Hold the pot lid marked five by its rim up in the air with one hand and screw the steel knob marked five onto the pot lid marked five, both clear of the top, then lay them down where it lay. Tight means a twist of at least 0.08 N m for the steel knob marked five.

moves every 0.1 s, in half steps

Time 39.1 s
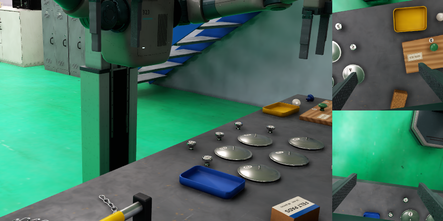C515 R470535523500600500564500577128e389467550 L617543577500600500564500577128e607497659

R498498504500500500460 L498498504500500500490
R504502500500494500460 L495502502498496504500
R512506497500486500460 L486506496497488507500e497496496
R525514490500476500460 L477514492496480514500e497500496
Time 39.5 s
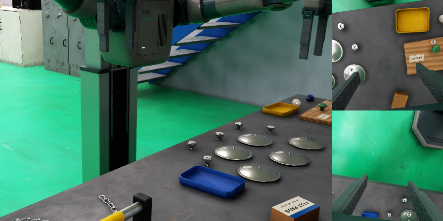C515 R471535522500600500561500579068e389467549 L616544576498600499561502579118e608497659

R534522485500466500500 L469520485495470520500e498508495
R543528480500460500500 L462526482493466523500
R546532478498456499500 L457528479492462527500
R548532478498454499500 L457528478492460527500
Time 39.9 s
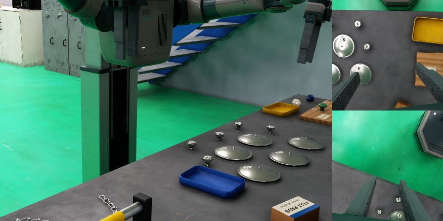C515 R477539519500600501545500589048e396467545 L611547573488599495547510588118e608500659

R548532478498452499500 L455528479493460530500
R548532478498452499500 L456528477493460530500
R549532477499452497500 L456528477493460530500
R549532477501452498500 L456528477492460527500
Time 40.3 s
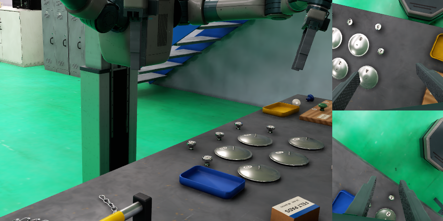C515 R484545515499600500520500598048e404467541 L604552569474596487524519595118e610506660

R549532477501452498500 L456528477492460527500
R548532478500452500500 L458526476492460527500
R548532478498452499500 L458528476491460529500e516564518
R548532478498452499500 L459526474491460529500
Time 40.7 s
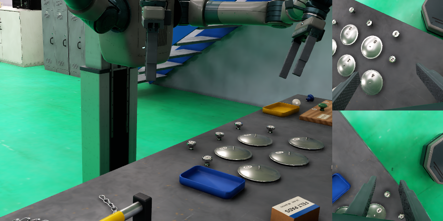C515 R493551511499600501489499599048e413468537 L596557564463589474496526597118e613514664

R549532477499452497500 L460526477491458529500
R549532477499454497500 L461526475493458530500
R549532477499454497500 L458526476493460530500
R549532477498454499500 L461524475491460529500
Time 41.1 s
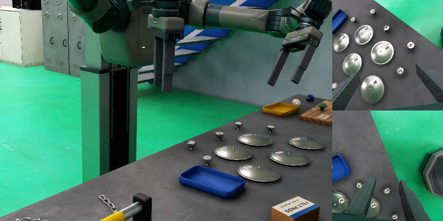C515 R501557506500600501464499593048e421469533 L590562559457582462469527591118e616524668

R547532476498452499500 L461524475492460527500
R549532477498452499500 L463526476492460527500
R548532478498452499500 L464526474492460527500
R548532478500452500500 L462526473491460529500
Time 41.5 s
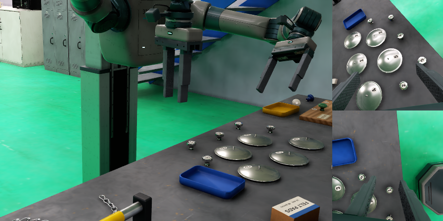C515 R509562502499600500440500580048e430472530 L584567555456573448446524580118e617532673

R548532478500452500500 L464526474491460529500
R549532477501452498500 L465526475491460529500
R549532477499452497500 L465524475492460527500
R549532477499454497500 L465524477492460527500
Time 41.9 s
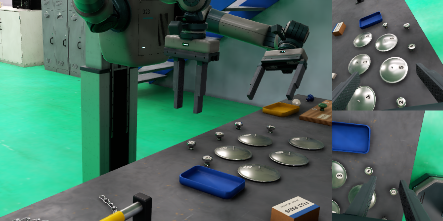C515 R517568498500600501421499561048e439475528 L579571550459564435426518565118e617540677

R547532476498454499500 L465524477492460527500
R548532478498454499500 L466524477491460529500
R548534478498452499500 L467526476491460529500
R543548480498458499500 L466534473492464527500
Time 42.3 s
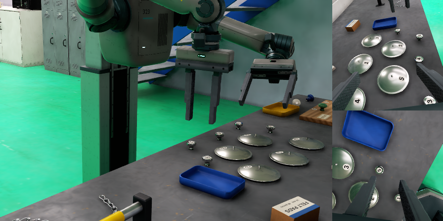C515 R525574494499600501408499538048e448480526 L573576546465555424411507546118e616548679

R534568485498466499500 L467550467493468523500
R522578491498478499500 L471562464495478515500
R511576496 L478564467496486509500e470550475
R504556500 L487550476498494504500e478532481
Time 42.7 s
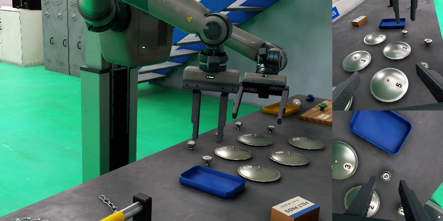C515 R528586492499600500404499527048e455487524 L569586540470550419406500534118e611558677

hold
R500510504
hold
hold
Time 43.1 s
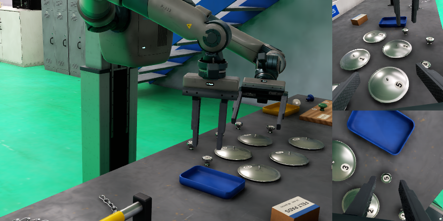C515 R529589492500600500404500527048e455489524 L569588539471550419406500534118e610560676

hold
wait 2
R498494504 L497496505
hold
hold
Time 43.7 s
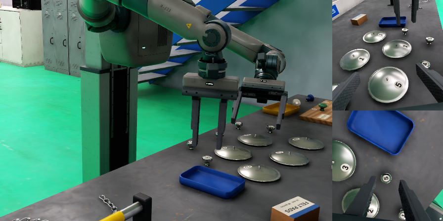C515 R528589492500600500404500527048e455489524 L568588539471550419406500534118e610560676

hold
R501500503 L501500503
R502514501 L502514496
R504530500 L502530490
R504542500e528520498 L501542485
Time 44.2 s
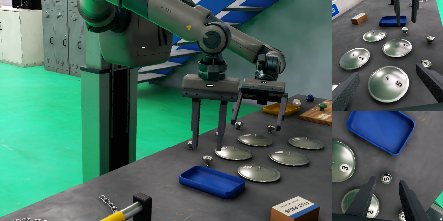C515 R529590492500600500404500527048e456490523 L569590538471550419406500534118e610561675

R504544500e535512501 L499544484
R502536501501500498500e534504503 L498536486
R501528503e527502504 L496528489
hold
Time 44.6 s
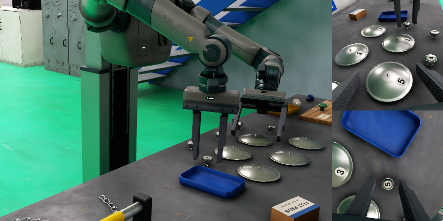C515 R529597492500600500404500527048e460490524 L569596535470550419406500534118e607564673

R498506504500500500500
hold
hold
L498498504
hold
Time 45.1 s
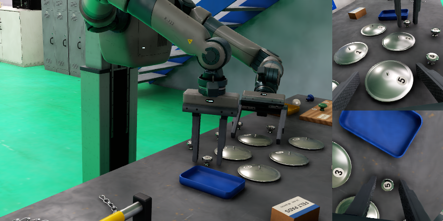C515 R529599492500600501404500527048e461490524 L568598535471550419406500534118e607564673

R499498502500500500472 L498498504500500500460
L499498502500500500460
L499498502500500500460
L499498502500500500490
R501484503500496500500 L498490504500500500490
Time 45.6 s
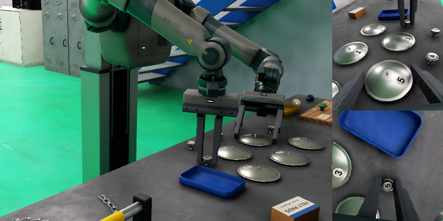C515 R529599492500600501404500527025e461490524 L568598535471550419406500534097e607564673

R501464503500490500493 L498478504498500499490
R501432503500482500504 L499460502
R500404504498476499500 L498442504
R499384506500470500500 L496430498499500502500
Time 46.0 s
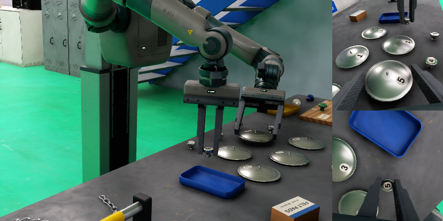C515 R529591491500600501402500519025e458487525 L568593535471550419406501534097e607563673

R501374507500466500500 L489422490
R508382515499462502500 L475430477
R518402526499458502500 L461442461e484466446
R530422539499454502500 L449456449
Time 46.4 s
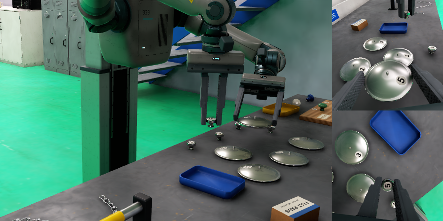C515 R531572493500600500400500499025e455479527 L565582531470550419406500534097e607557668

R538436547500452500500 L443464442
R543444554500452500500 L440468440
R544448556500452500500 L441468441
R546456562500454500500 L444470445
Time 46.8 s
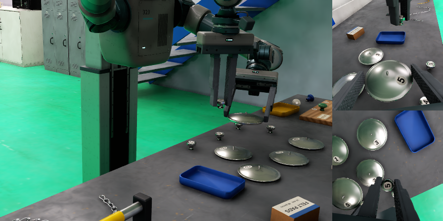C515 R537563501500600500404500472025e458475529 L556577521470550419406499534097e602554657

R551468570500456500500 L449472449
R551480575500460500500 L456476457
R546490571500466500500 L465480466
R536494555500476500500 L475486477
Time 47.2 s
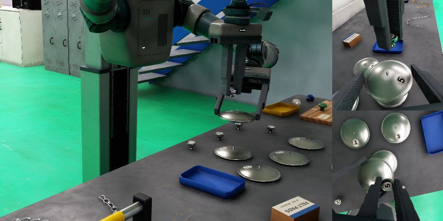C515 R545559511500600500413500451025e464472531 L549574513470550419406500534097e595551649

L485490489
R508498515
R501498507
hold
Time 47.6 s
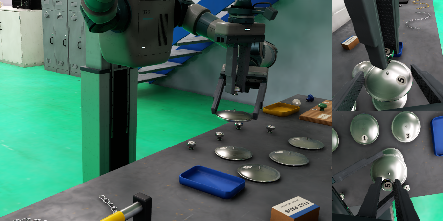C515 R547559515500600500416500446025e466472532 L547573512470550419406500534097e594551647

hold
hold
hold
R501512498
R501524494
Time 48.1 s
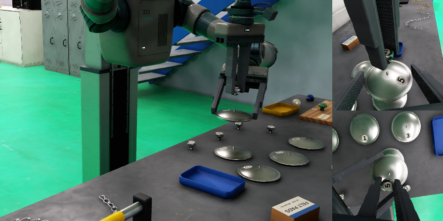C515 R548560515500600500416500446025e466472532 L547573512470550418406500534097e594551647

R502536492
R502536492
R500530496
R500524500
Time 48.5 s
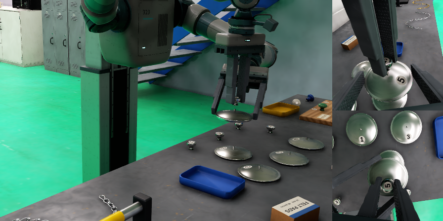C515 R548566513500600500416500446025e467475531 L547573511470550419406500534097e594551647

hold
hold
R498500504
R498498504
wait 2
R498498504
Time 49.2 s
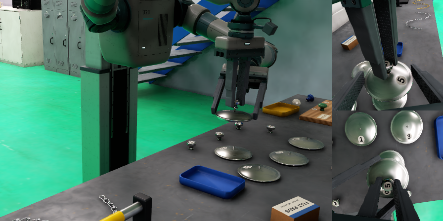C515 R548567513500600500416500446025e467476530 L547573512470550418406500534097e594551647

R498500504
R498504504
R501506503500506500500
R501504503500544500500
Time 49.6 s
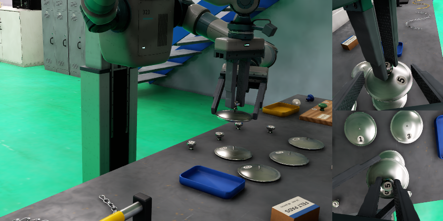C515 R548568513500600500415500448025e467476530 L547573512470550419406500534097e594551647

R501502503500590500500
R498498504500626500500e522472519
R498498504498642499500e522472519
R498498504497646501500e518484513
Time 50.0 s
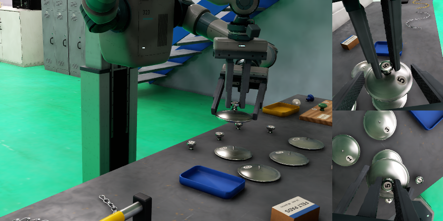C515 R548569513500600500401500511025e469472532 L547573512470550419406500534097e594551647

R498498504499648502500e514498504
R499500502500648500500e511504501
R499500502500648500500e509506500
R499498502500648500500e507506499
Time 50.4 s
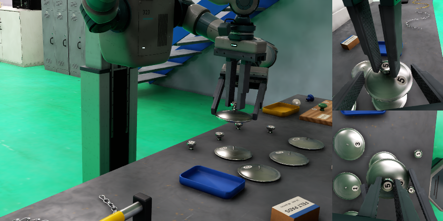C515 R548569513500600500440500580025e470471533 L547573511470550419406500534097e594551647

R498498504500648500500e507506499
R500498504500648500500e507506499
R498498504500648500500e507506499
R498498504500650500500e508508497
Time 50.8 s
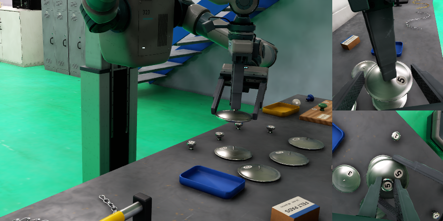C515 R548569513500600500519500598025e470471533 L547573512470550419406500534097e594551647

R498496504500650500500e507506499
R498496504500650500500e507506499
R500496504500648500500e507508499
R500494504500648500500e505508498
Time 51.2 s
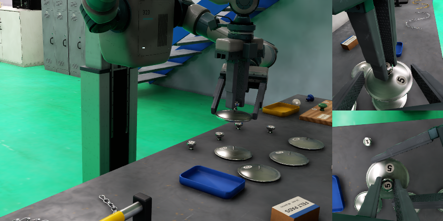C515 R548568513500600500579500561025e470471533 L547573512470550419406500534097e594551647

R500494504500648500500e505506498
R498494504500648500500e505506498
R498494504501648498500e505504498
R498494504501648498500e505506498
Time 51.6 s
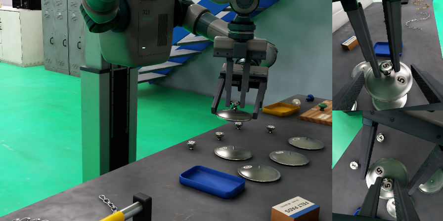C515 R548568513500600500596500473025e470471533 L547573512470550418406500534097e594551647

R500492504500648500500e504504500
R500492504500650500500e504504500
R500490504500642500500e504504500
R500492504500604500500e504504500
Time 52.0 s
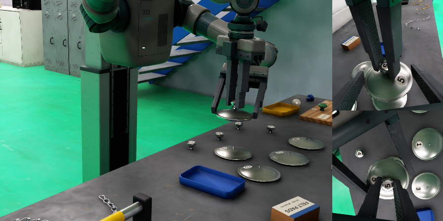C515 R548568513500600500547500412025e470471533 L547572512470549418406500534097e594551647

hold
R499492502500522500500
hold
hold
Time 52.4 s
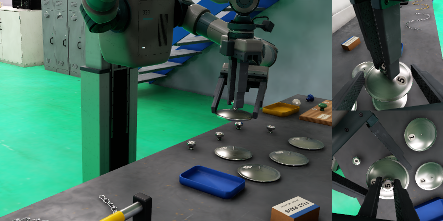C515 R548568513500600500532500405025e470471533 L547572512470549418406500534097e594551647

hold
R500494504500454500510
R500494504500410500500
R498498504500372500500
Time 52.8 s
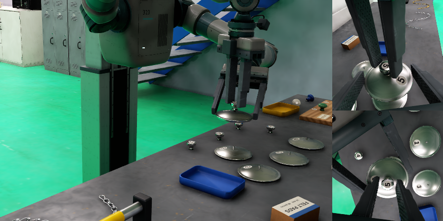C515 R548567513500600500557500418035e469472533 L547573512470550418406500534097e594551647

R498500504500358500500
R498500504500354500500
R498500504500354500500
R498500504500354500500e495540482
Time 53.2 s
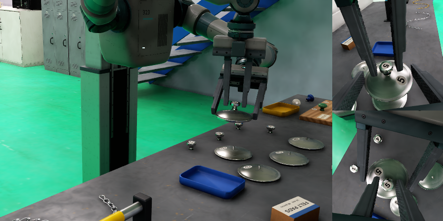C515 R548568513500600500599500484035e467476530 L547573512470550419406500534097e594551647

R499498502500354500500
R500500504500354500500
R499498502500354500500
R498500504500354500500e502534487
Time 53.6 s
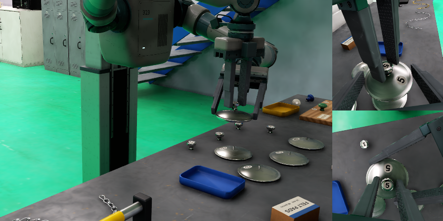C515 R548568513500600500580499561035e465481528 L547573512470550419406500534097e594551647

R498498504500352500500
R500498504500352500500
R499498502500354500500
R501498503500354500500
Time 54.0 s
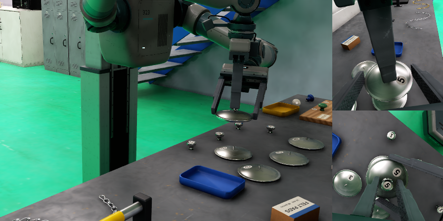C515 R548568513500600501510499599035e464485526 L547573512470550419406500534097e594551647

R499500502498354499500
R499498502498354499500
R500498504498354499500e507506499
R500498504500354500500
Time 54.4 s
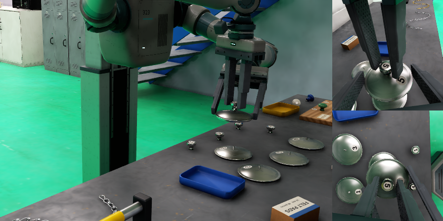C515 R548568513500600500435500576035e464487525 L547573511470550419406500534097e594551647

R500498504500352500500e510498502
R501498503500352500500
R499498502500352500500e508500502
R499498502500354500500
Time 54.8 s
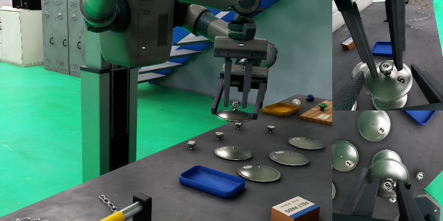C515 R548568513500600500400500503035e464487526 L547573512470550419406500534097e594551647

R498498504500354500500e506502501
R498498504500354500500
R498500504500360500500e506502501
R501498503500398500500
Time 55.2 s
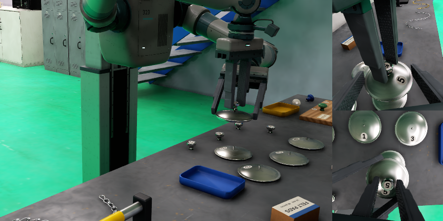C515 R548568513499600500428500431035e464487525 L547573512470550419406500534097e594551647

R501498503
hold
hold
R498498504
hold
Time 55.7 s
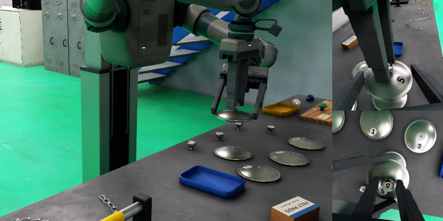C515 R548568513499600500440500420035e465487526 L547573512470550419406500534097e594551647

R498498504500524500485e510486507
R498498504498568499500e514470513
R501496503498612499500
R500496504498638499500
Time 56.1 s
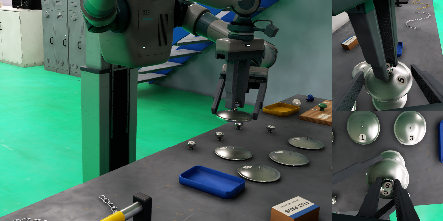C515 R548569513500600500414500449025e465483527 L547573512470550418406500534097e594551647

R499496502500644500500
R499496502500642500493
R499496502500640500504e512486508
R498496504500642500500
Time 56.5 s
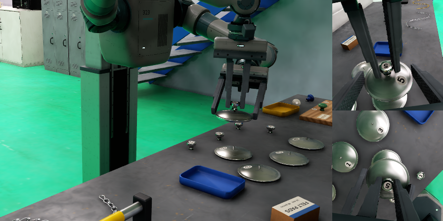C515 R548569513500600500403500525025e467479529 L547573511470550419406500534097e594551647

R498496504498646499500
R498496504500648500500
R500496504499650502500
R501496503499650502500
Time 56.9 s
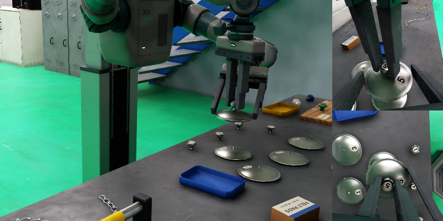C515 R548569513500600500444500583025e468475531 L547573512470550419406500534097e594551647

R499496502499650502500e522482515
R498496504500650500500e515490510
R498496504500650500500e509498504
R498496504500650500500e508502502
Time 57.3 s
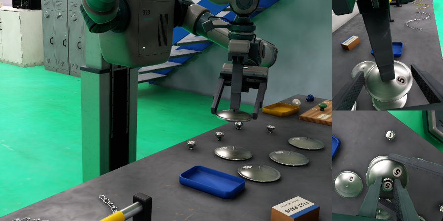C515 R548569513500600500534500594025e470471533 L547573512470550419406500534097e594551647

R498496504500650500500e507506499
R498498504500650500500e507506499
R498498504500650500500e508508497
R498496504500650500500e507506499
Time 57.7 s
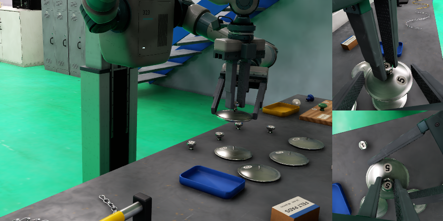C515 R548569513500600500592500538025e470471533 L547573512470550419406500534097e594551647

R498496504500650500500e505506498
R498496504500650500500e505506498
R500496504500648500500e505506498
R500496504501648498500e505506498
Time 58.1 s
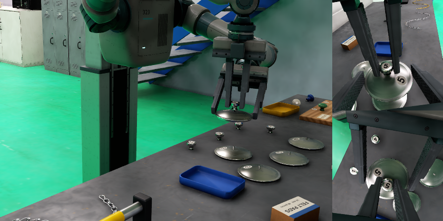C515 R548569513500600500591500458025e470471533 L547573512470550419406500534097e594551647

R500498504501650498500e505508498
R498496504500650500500e505508498
R498496504500634500500e505506498
R498496504500590500500
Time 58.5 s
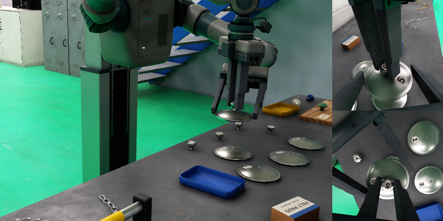C515 R548569513500600500533500406025e470471533 L547573512470550419406500534097e594551647

hold
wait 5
R500496504
hold
hold
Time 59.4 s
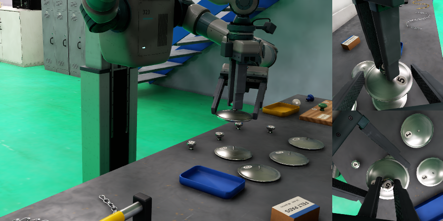C515 R548569513500600500522500402025e470471533 L547573512470550419406500534097e594551647

R500496504500458500510
R500496504500414500500
R500496504500378500500
R500496504500366500500
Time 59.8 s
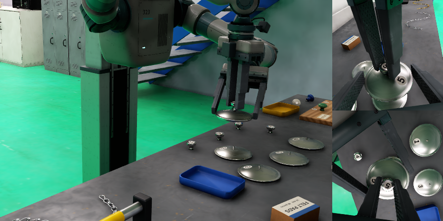C515 R548569513500600500554500416035e469473532 L547573512470550418406500534097e594551647

R498496504500362500500
R498498504500362500500e493540481
R498498504500362500500
R499498502500362500500
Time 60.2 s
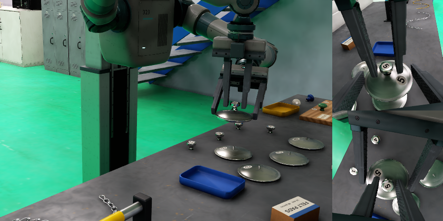C515 R548568514500600500597500477035e466478529 L547573512470550419406500534097e594551647

R499498502500360500500
R499498502500360500500
R500498504500360500500e502534487
R500498504500362500500
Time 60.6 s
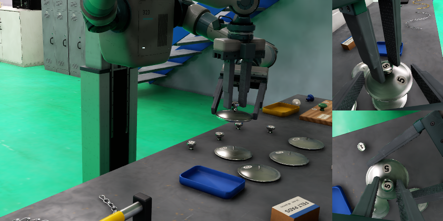C515 R548569513500600500585499552035e465482527 L547573512470550419406500534097e594551647

R498498504500362500500
R499498502500362500500
R499496502500360500500e507508499
R500496504500360500500
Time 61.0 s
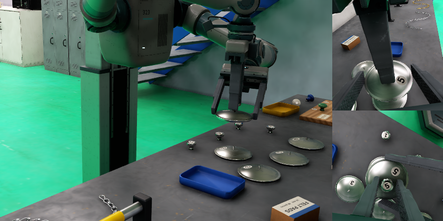C515 R548569513500600501525499597035e464485526 L547573511470550419406500534097e594551647

R500496504498360499500
R500498504498362499500e510498502
R499498502498362499500
R499498502500362500500
